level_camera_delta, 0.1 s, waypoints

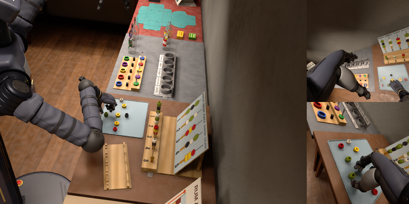R -151 1068 1196, 0 100 0, 85 0 53, 30, tips 15 24 125, 23 69 126, 6 69 125, -10 40 66, -21 39 60. L -121 525 1230, 0 100 0, -94 0 -33, 96, tips 15 12 123, 21 -106 124, 4 -106 125, -13 -107 122, -28 -104 102. Base. Camera 1977, 6 64 77, 100 -9 0

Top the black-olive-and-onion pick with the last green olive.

R500521500500500500487t500508500i501492500m500493500r500500500l500500500 L500500500 B500500500
